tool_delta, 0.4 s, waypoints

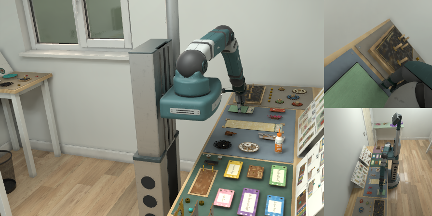R 411 788 1892, 10 99 -3, 36 -1 93, 67, tips 15 -10 123, 15 101 125, 6 43 74. Base. Camera 807, -2 37 93, 100 6 0

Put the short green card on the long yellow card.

R499499497500500499485t500504502i500498501m500500498 B500500500
